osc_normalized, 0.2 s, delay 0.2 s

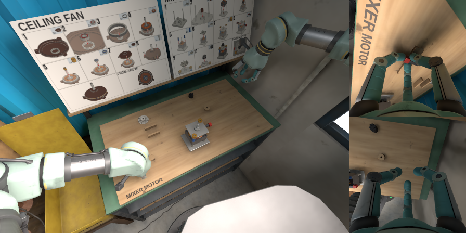R 667 -277 199, 23 11 -97, -16 -97 -15, 30, tips 0 -23 146, 20 11 147, -19 11 147. L 426 238 33, 26 6 -97, 28 95 13, 12, tips 0 14 146, 12 -7 146, -12 -7 145. Base. Camera 186 146 683, 56 -13 -82, -24 -97 -1

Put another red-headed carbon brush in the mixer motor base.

[0.000, 0.000, 0.000, 0.000, 0.000, 0.000, 0.58, 0.000, 0.000, 0.000, 0.000, 0.000, 0.000, 0.000, 0.000, 0.000, 0.021, -0.075, 0.055, 0.007, 0.018, -0.153, 1.00, 0.000, 0.000, 0.000, 0.000, 0.000, 0.000, 0.000, 0.000, 0.000, 0.000, 0.000, 0.000]
